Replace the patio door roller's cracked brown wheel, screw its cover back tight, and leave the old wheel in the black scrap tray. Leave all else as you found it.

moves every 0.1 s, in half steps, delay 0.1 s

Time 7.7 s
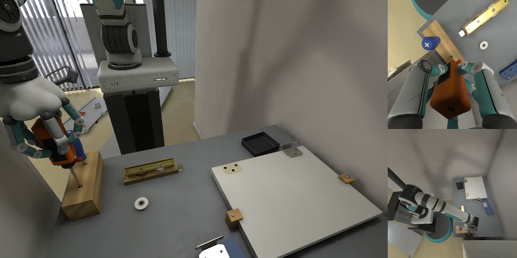C536 R427564326500600500531500405039t500472645i525493644m515523645r486523645l474493645e427454416

R565492581500530500500
R573504592500536500500
R576512597500538500500
R576512597500538500500
R576512595502538498500t500532479m481465472r518464471
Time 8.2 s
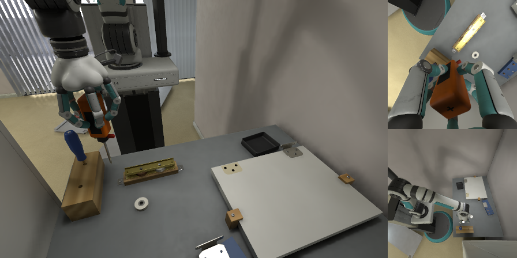C536 R444561346499600500502500400039t500472645i525493644m515523644r485523645l474492645e430449434

R574512596502538498500
R574512598500538498500
R576512597500538498500
R576512595502538498500
R576510595502538500500
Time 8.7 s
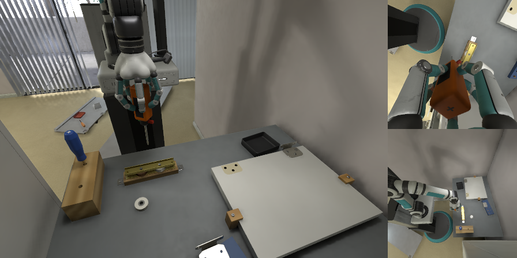C536 R466566373499600499467499406039t500472645i525493644m515523644r485523645l474492645e428447449

R576510595502538500500m482465473r517464472l540511470
R576512595502538498500
R573518592502538498500
R568522585502538498500
R552540565502536498500
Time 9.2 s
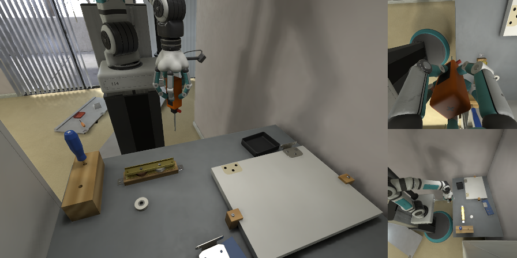C536 R487570398499600499436499423039t500472645i525493644m515523645r485523645l474492645e426447453

R532562541502534498500i462510472m483464473
R516578517502532498500
R503586506502528498500
R498588500500528500500
R498586498500528500500t500533478m484465473r516464472l540511469
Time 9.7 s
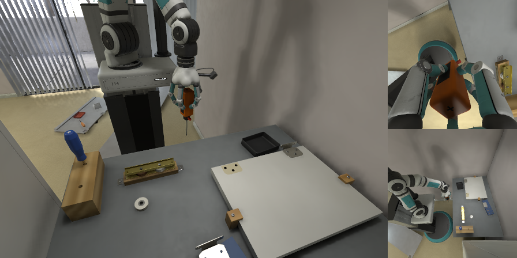C536 R495588409500600500415500447039t500471645i525492644m515522645r485522645l474492645e439448445

R498578498500524498500
R498570498500522498500
R498552500500518498500
R498532500500510500500r515464472
R496512501500504500500
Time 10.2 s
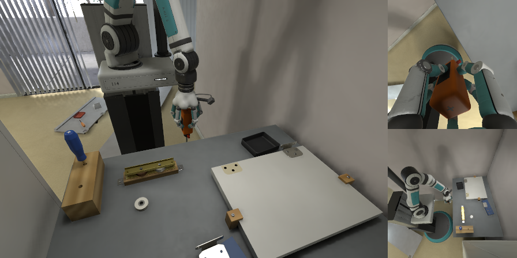C536 R495609408500600500406500467039t500471645i525492644m515522644r485522645l474492645e457454433

R496502501
hold
Rm485465474r514463473
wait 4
R498496500
hold
Rm486464474r513463473
R498496500
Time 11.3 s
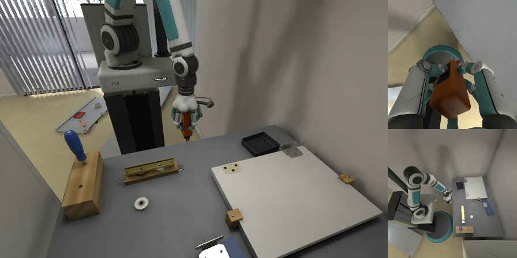C536 R495611408500600500405500469039t500471645i525492644m515522645r485522645l474492645e459455431

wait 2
R501496494
R503496483m487465475r512463474
R504498477
R506498476
R506496480
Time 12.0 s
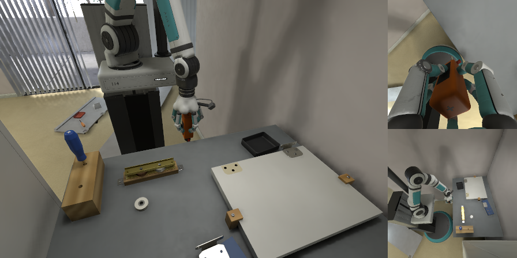C536 R496611404500600500405500469039t500471645i525492644m515522645r485522645l474492645e460456430

R503496483
R502496489
R501496494
R496496503
R492496514
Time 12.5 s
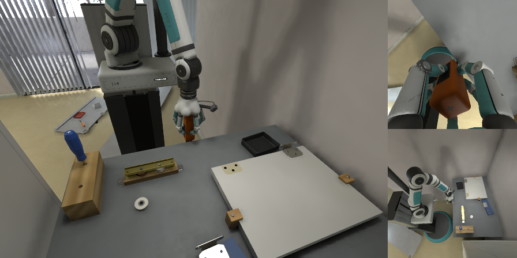C536 R497611401500600500405500469039t500471645i525492644m515522645r485522645l474492645e460457428

R492490514
R495480507t500534477m488465476r511463475l541511468
R498462502
R498442502
R496426501500500498500
